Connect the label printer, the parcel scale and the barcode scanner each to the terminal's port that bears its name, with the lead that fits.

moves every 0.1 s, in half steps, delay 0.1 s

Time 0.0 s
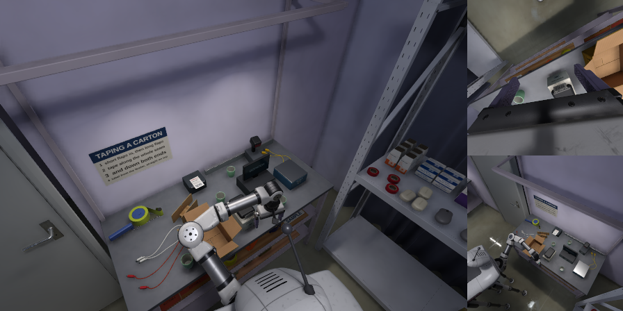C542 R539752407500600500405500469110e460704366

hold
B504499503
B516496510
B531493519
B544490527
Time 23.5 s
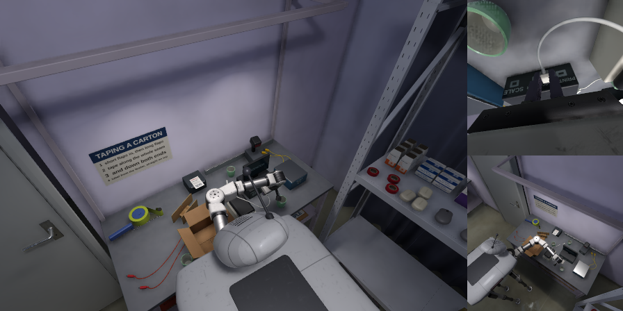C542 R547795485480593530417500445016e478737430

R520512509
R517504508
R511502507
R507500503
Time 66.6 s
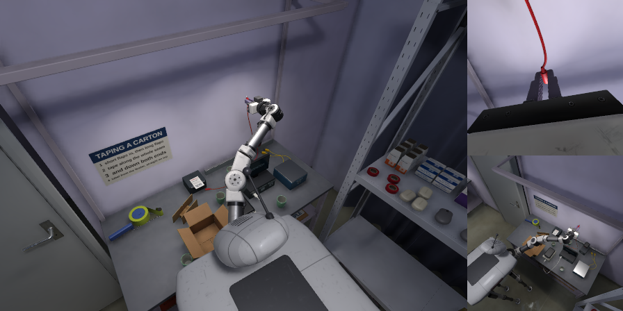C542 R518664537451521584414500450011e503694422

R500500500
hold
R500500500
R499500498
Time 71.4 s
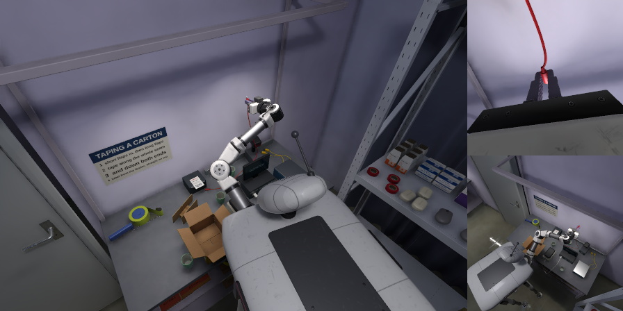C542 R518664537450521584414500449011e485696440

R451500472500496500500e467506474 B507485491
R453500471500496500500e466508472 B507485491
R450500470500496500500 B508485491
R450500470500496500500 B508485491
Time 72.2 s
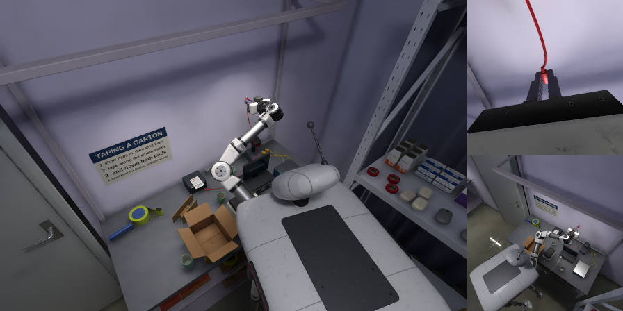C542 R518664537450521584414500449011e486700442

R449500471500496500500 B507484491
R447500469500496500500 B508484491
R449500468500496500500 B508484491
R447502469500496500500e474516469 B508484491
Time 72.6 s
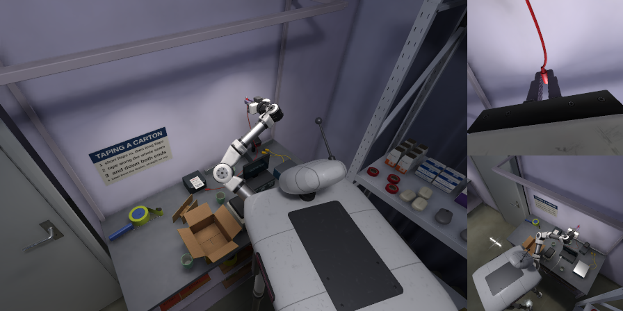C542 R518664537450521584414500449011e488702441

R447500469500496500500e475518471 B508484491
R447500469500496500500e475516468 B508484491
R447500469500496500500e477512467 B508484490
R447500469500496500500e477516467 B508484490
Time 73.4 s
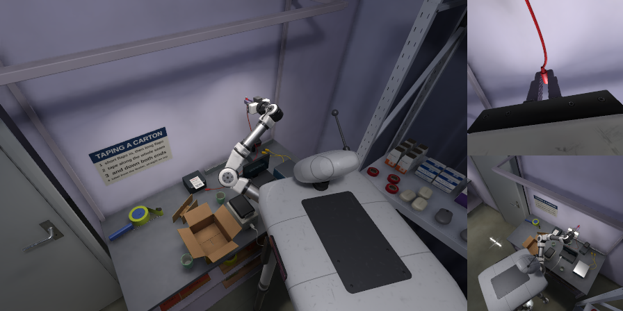C542 R518664537450520584414500449011e495710442

R447502469500496500500 B508484490
R446500470500496500500 B508484490
R449500471500496500500e484518470 B508484491
R449500468499496498500e484520470 B508484491
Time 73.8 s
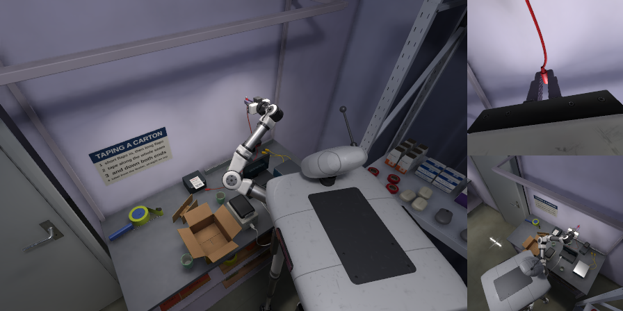C542 R518664537450520584414500449011e500714442

R446500468500496500500e485518469 B508485491
R447500469500496500500 B508485491
R447500469500496500500 B508484491
R450500470500496500500 B508484491
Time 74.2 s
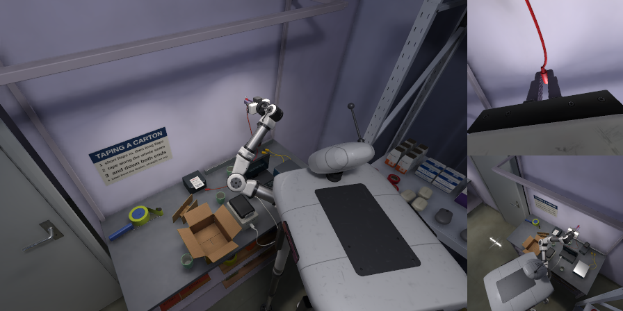C542 R517664537450521584414500449011e505717442

R452500469500496500500 B508485491
R450500470500496500500e490516473 B508485491
R449500471500496500500e491520478 B507485491
R451500472500496500500 B507485491
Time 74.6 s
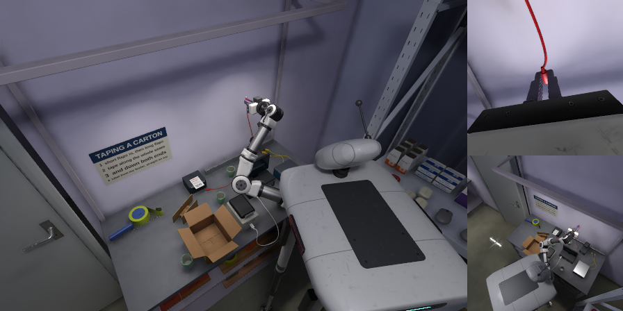C542 R518664537450520584414500449011e511721442

R452500469500496500500 B507485491
R450500470500496500500 B508485492
R451500474 B508486492
R452500473500496500500 B507486492
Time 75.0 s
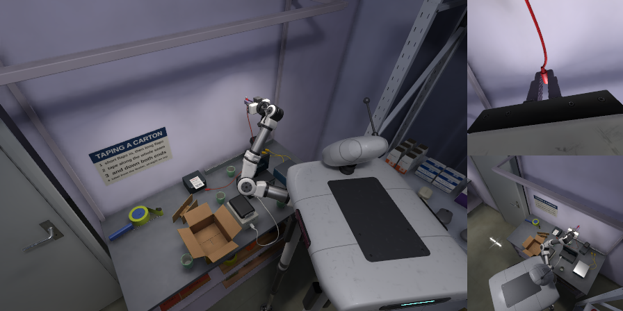C542 R518664537450520584414500449011e517724442

R453500471e494516480 B507486491
R456500471500496500500 B507486492
R455502474 B507486492
R455500474500496500500 B507486492
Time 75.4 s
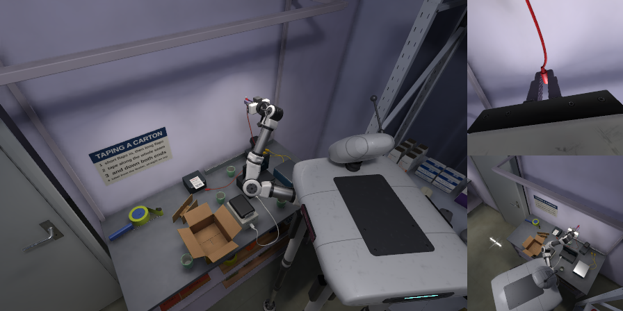C542 R518664537450521584414500449011e523727443

R456498471 B507487492
R458500475500498500500 B506487492
R456502476500496500500e497512483 B506487493
R459500476e497514488 B506488493
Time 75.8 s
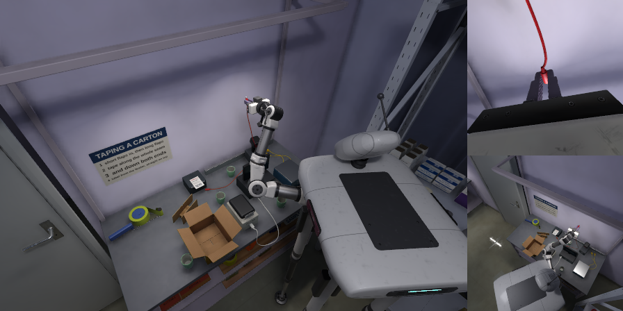C542 R518664537450521584414500449011e530729444

R461500475500496500500 B507488493
R459502476 B506488493
R462500477500498500500 B506488493
R463500479500498500500 B506488493
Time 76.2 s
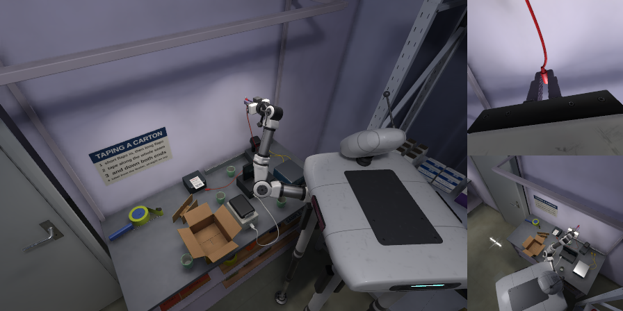C542 R518664537450520584414500449011e536731445

R462500477500496500500 B506489493
R463500479 B505489494
R466500479500498500500 B505490494
R467500478500498500500e499504491 B505490494
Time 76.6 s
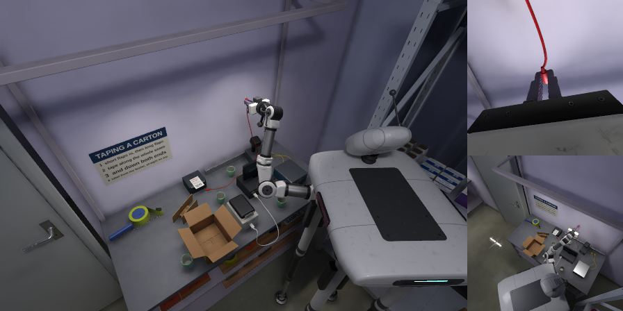C542 R518664537450521584414500449011e541732445

R468500480500498500500e499506491 B505490494
R468500483500498500500e499504491 B505490494
R469500481500496500500e499502491 B505491494
R470502483 B505491495
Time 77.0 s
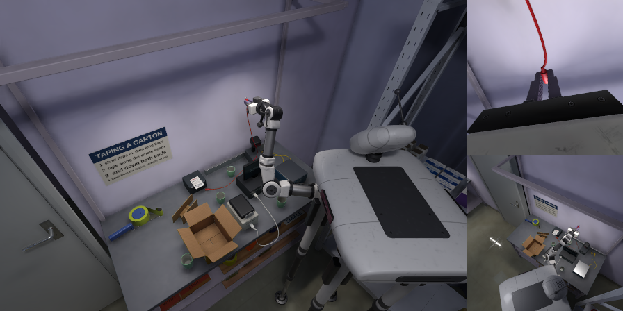C542 R518664537450521584414500449011e547733447

R470502483500498500500 B505491495
R472500482 B504491495
R475498483500498500500 B504492495
R476500484 B504493496
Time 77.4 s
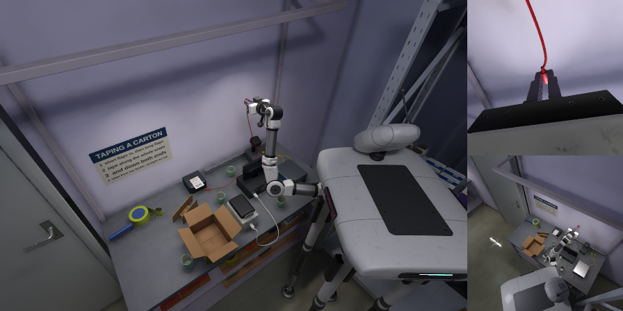C542 R518664537451521584414500449011e551733448

R475500487500498500500 B504493496
R475502487500498500500 B503493496
R480500487 B503493496
R480498487500498500500 B503494496
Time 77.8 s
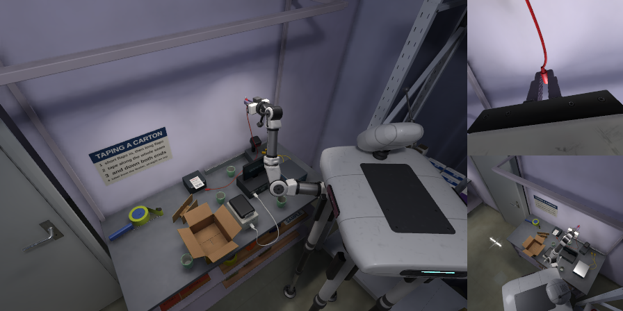C542 R518664537450521584414500449011e555733449

R479500489 B503494497
R482500490500498500500 B503495497
R484500489 B503495497
R485500491e500504500 B502495497
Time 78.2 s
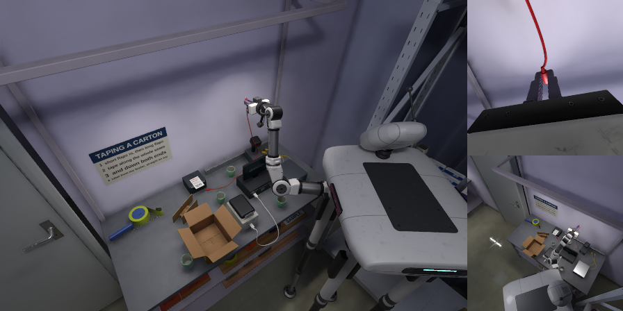C542 R518664537450521584414500449011e558733449

R486502492e500504500 B502496497
R489500493500498500500e500502500 B502496498
R489500493 B502497498
R491500494 B502497498
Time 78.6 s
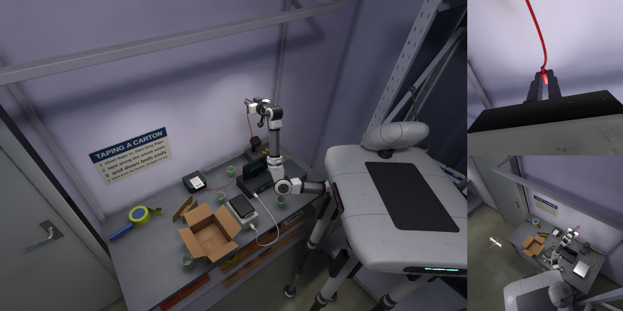C542 R518664537450521584414500449011e560733451

R491500494 B501497498
R492500495 B501497499
R495500496
R493500497 B501499499
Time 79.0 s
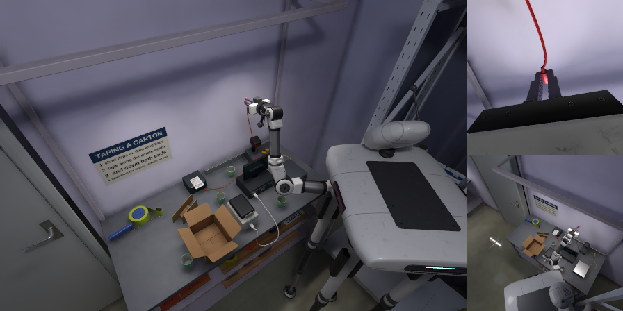C542 R518664537450520584414500449011e561733451

hold
R496500498
hold
R499500498
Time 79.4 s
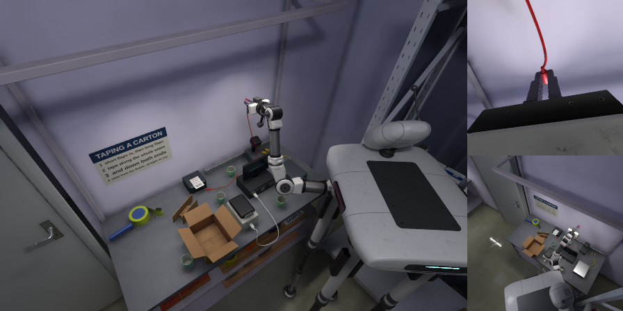C542 R518664537451521584414500449011e562733451

hold
hold
R511502510497498499500
R523506521495498496500
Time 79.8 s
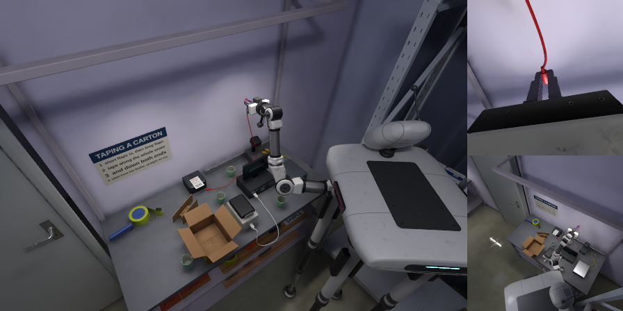C542 R518664537450521584414500449011e562733451

R540510536492496495500
R553514550489496493500
R567516562486494492500
R573520567483494492500e510466546
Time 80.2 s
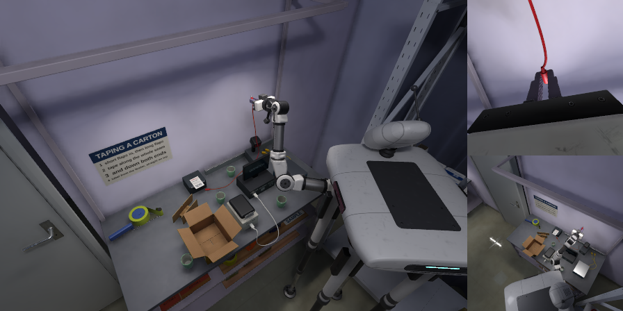C542 R529667547449530580416501446011e563728456

R579524569482494490500e514466555
R580526567484494489500e517466560
R584528565484496489500
R584530563484498489500
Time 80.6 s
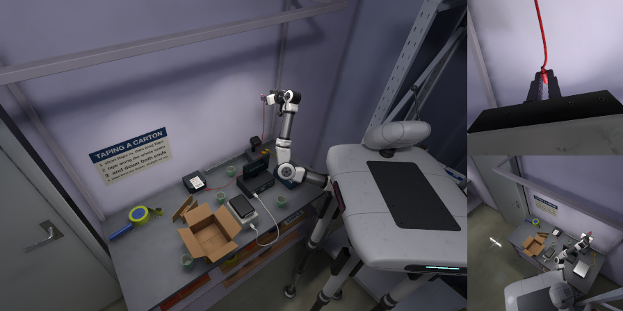C542 R546673562448544573418500443011e566721469

R586534557484498489500e522464545
R586538554484500489500e521460534
R587540552484502489500e523470540
R585542548485502488500e524474542
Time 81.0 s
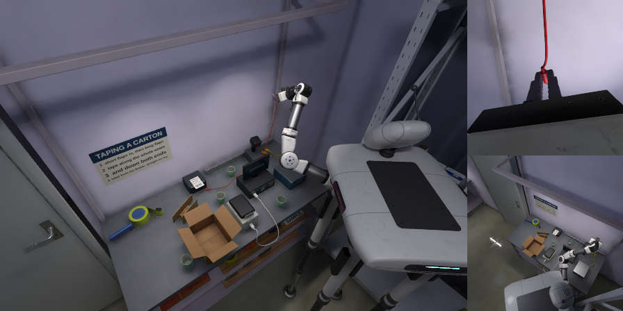C542 R565681575452557567418499442011e571713478

R576540542486502490500e523472533
R564534533487502491500e521480529
R547524522491502494500e516490525
R531516516494502494500
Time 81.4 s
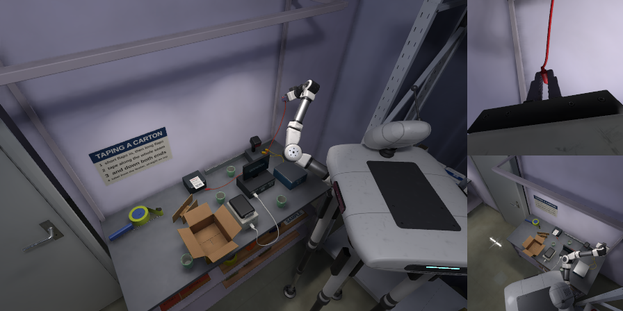C542 R579689582457566562418500443011e575709485

R514508508
R504502502
hold
hold
R514498508
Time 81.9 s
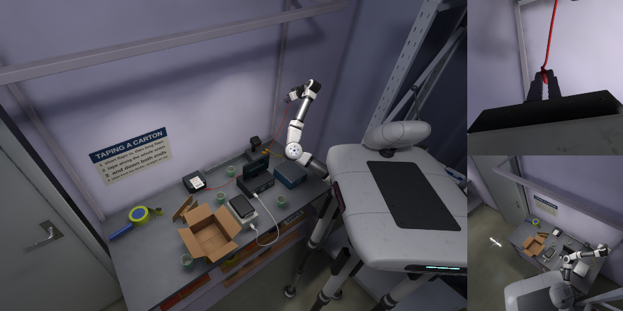C542 R581690583458567561417500444011e576709486

R528496515499502498500
R548492527497506499500
R562492534494508499500
R576502542492508498500
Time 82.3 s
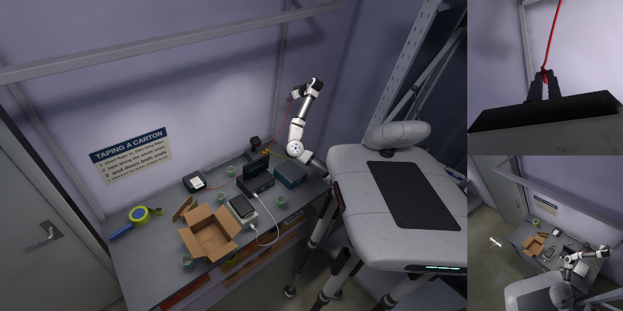C542 R588689588460568561416500446011e581706492

R578520541489508498500e540492553
R547556518483506499500e517516534
R507588493477502501500e490520499
R479604478475500502500e475516476
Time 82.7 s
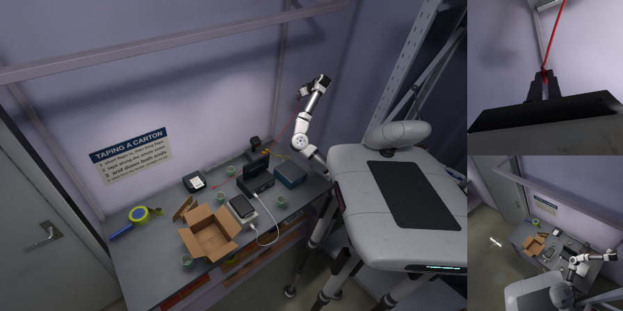C542 R600700593464576554413494450011e584707498

R468602473476498503500e473510468
R467600471476498503500e476508470
R469600470475496502500e479514478
R469600470475496502500e483506477
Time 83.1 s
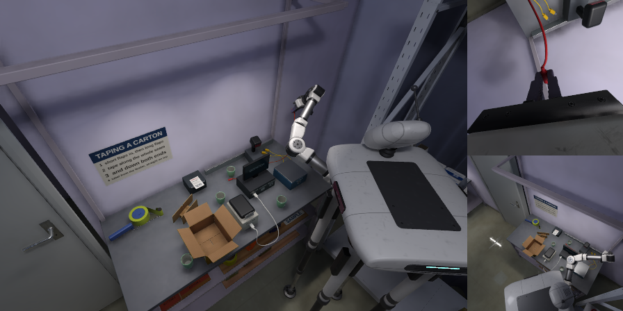C542 R594719588461583540414484451011e579710492

R467600471475496502500e487508482
R467600471476494503500e487522491
R471596473476494503500e491514494
R472586475479494504500e495500492
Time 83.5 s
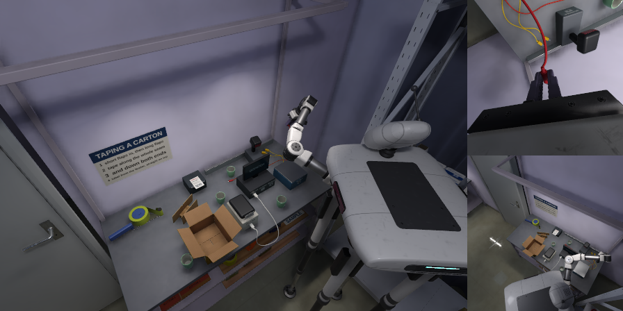C542 R588741582458588523417473452011e576712489

R476568477483496503500
R485550484488496500500
R489534490493498500500
R495516496496498500500
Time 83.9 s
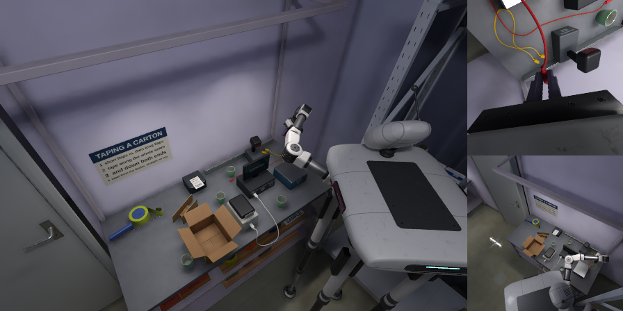C542 R583755577457589512419467452011e575714488

R499504498
hold
hold
Re503486498
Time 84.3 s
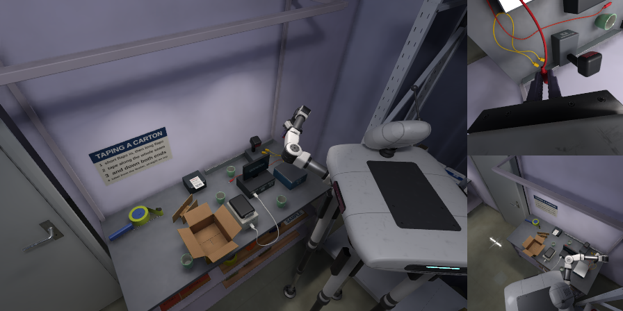C542 R583756577456589510419466452011e575714488

Re509462492
Re515444490
R500498500e520440490
R498498501e522442491
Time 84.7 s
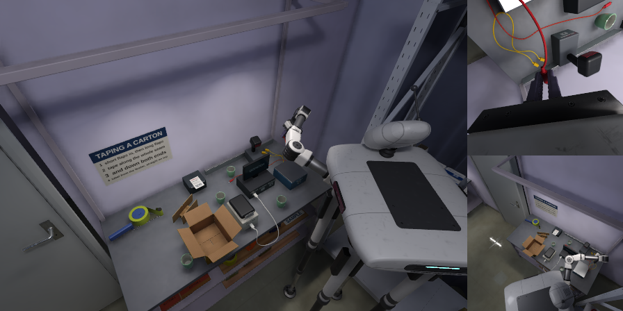C542 R583756577456589510419466452011e578704487

Re523448492
R500498500
hold
hold
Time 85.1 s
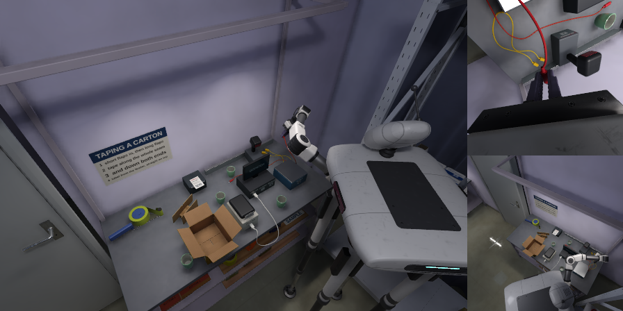C542 R583756577456589510419466452011e581697486

R492520491499500503500e488516496
R483542480496500505500e474540493
R471570469493500507500e462568489
R463592460491500508500e464564485
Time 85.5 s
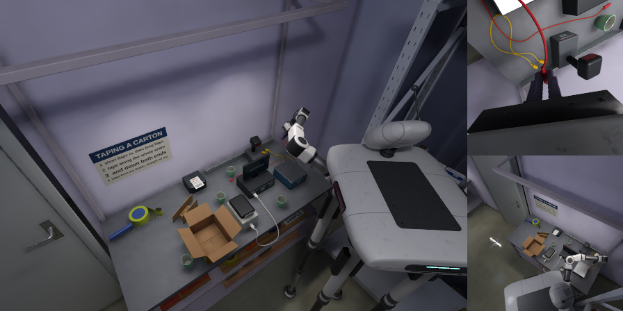C542 R580762574454589508420463453011e577705485

R460604455490500511500e473550484
R457604451490498511500
R460602455492498510500
R462592458491498508500
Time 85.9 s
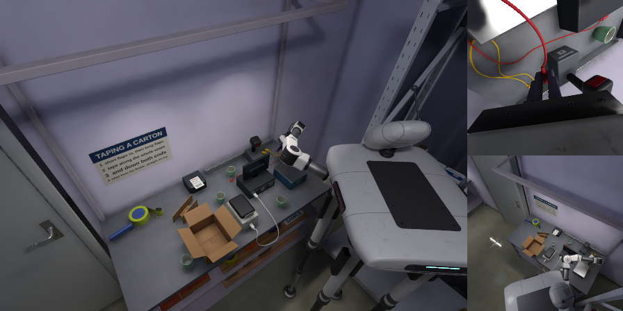C542 R571784564448585502423454455011e572715481

R473570468493500507500
R482546478496500505500
R491522489
hold
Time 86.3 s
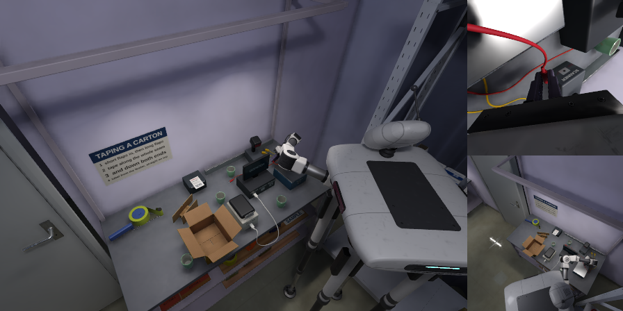C542 R566798558444583498426449457011e570719480

R500500500
hold
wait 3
R484502494498502501500
R465506486498504501500
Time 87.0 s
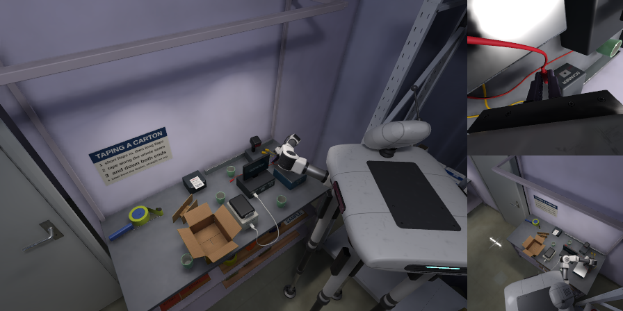C542 R565798558444583498426448458011e570719480

R451510482500504500500
R442514480500506500500
R437518483500506500500e486514466
R440520491500504500500
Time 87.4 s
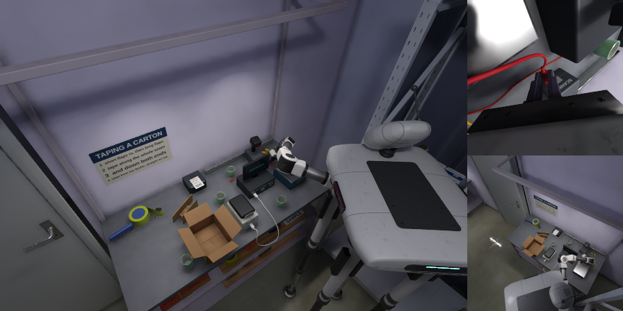C542 R553801554444583500424448460011e567720473

R457516503
R475510513
R490506511
hold
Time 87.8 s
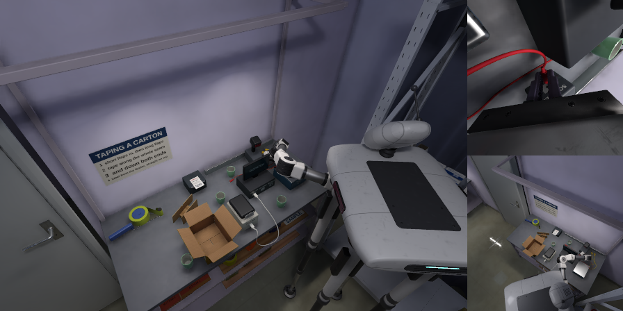C542 R546804555444583500424448461011e567723473

hold
hold
R499500503
R500500507
R498500511
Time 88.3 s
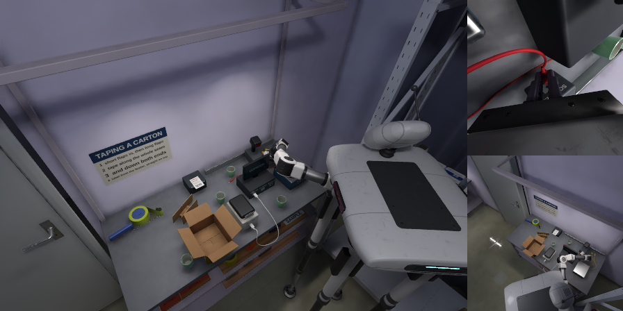C542 R546804556444583500424448461011e567723473

R496500509
R495500510
R492500514
R498502501500500500500
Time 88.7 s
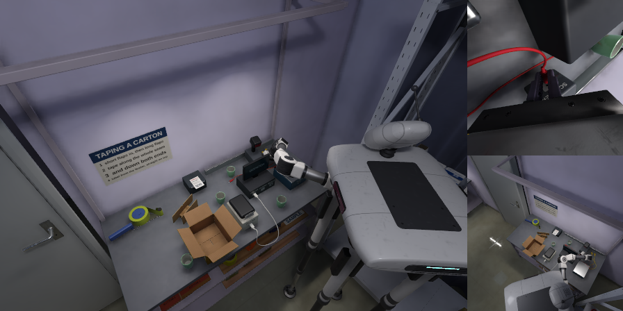C542 R546804557444583499424448461011e567723475

R498502501503502501500
hold
hold
hold
